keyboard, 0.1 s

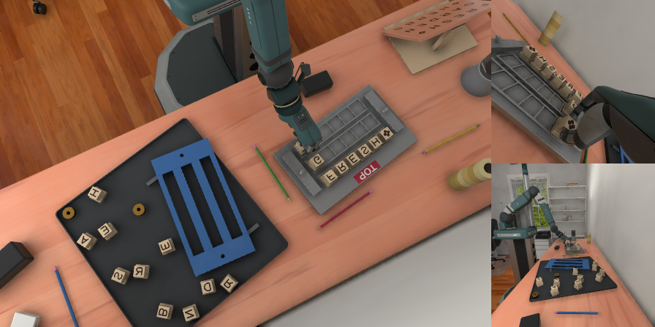R 145 1039 315, 3 99 -10, 57 -10 -81, 12, tips 15 28 124, 16 65 125, 6 44 70. Base. Camera 1849, 0 97 24, 100 0 0

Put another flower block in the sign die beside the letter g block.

> d1 f1 w1 i1 x12
